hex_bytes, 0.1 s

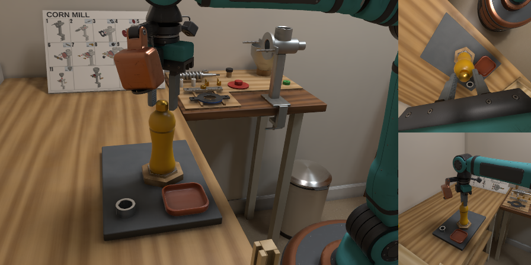R -62 258 640, 0 100 0, 92 -1 -39, 36. Camera 454, 2 45 89, 100 -4 0

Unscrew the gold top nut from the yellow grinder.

7FC80580C8147F8AA9AB5
